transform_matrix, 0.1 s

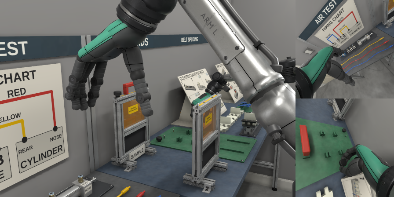R 580 -449 59, 0 -1 -100, 69 72 0, 18, tips 15 28 124, 24 63 126, 7 60 125, -10 40 63, -21 40 56. L 380 459 360, 0 0 -100, -100 0 0, 96, tips 15 12 123, 21 -106 124, 4 -106 125, -13 -107 122, -28 -104 102. Base. Camera 105 806 465, 51 -83 -21, -85 -52 -2
right matrix: -0.722 0.692 0.003 0.580 0.692 0.722 -0.009 -0.449 -0.008 -0.004 -1.000 0.059; gripper: 0.018; thumb: 0.015 0.028 0.124; index: 0.024 0.063 0.126; middle: 0.007 0.060 0.125; ring: -0.010 0.040 0.063; little: -0.021 0.040 0.056
left matrix: -0.001 -1.000 -0.002 0.380 -1.000 0.001 0.000 0.459 0.000 0.002 -1.000 0.360; gripper: 0.096; thumb: 0.015 0.012 0.123; index: 0.021 -0.106 0.124; middle: 0.004 -0.106 0.125; ring: -0.013 -0.107 0.122; little: -0.028 -0.104 0.102
base: 0.000 0.000 0.000

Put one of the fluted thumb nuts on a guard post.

right matrix: -0.826 0.564 0.004 0.580 0.564 0.826 -0.008 -0.448 -0.008 -0.004 -1.000 0.108; gripper: 0.003; thumb: 0.016 0.036 0.122; index: 0.023 0.059 0.124; middle: 0.006 0.056 0.124; ring: -0.010 0.040 0.060; little: -0.020 0.041 0.055
left matrix: -0.001 -1.000 -0.001 0.381 -1.000 0.001 -0.001 0.459 0.001 0.001 -1.000 0.359
